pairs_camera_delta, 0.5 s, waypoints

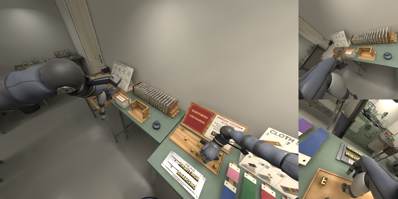R 364 380 631, 0 76 64, -82 37 -44, 14, tips 15 26 124, 15 68 125, 6 43 74, -10 40 66, -21 39 60. L -182 29 427, 0 76 64, 10 64 -76, 96, tips 15 12 123, 21 -106 124, 4 -106 125, -13 -107 122, -28 -104 102. Base. Camera 1617, 0 -76 -65

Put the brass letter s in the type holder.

R: position x=+134 y=-24 z=+39 rotation rx=-0.1 ry=+6.9 rz=+5.8 thumb thumb_x=+0 thumb_y=+0 thumb_z=+0 index index_x=+0 index_y=+0 index_z=+0 middle middle_x=+0 middle_y=+0 middle_z=+0 ring ring_x=+0 ring_y=+0 ring_z=+0 little little_x=+0 little_y=+0 little_z=+0 | L: position x=+0 y=+0 z=+0
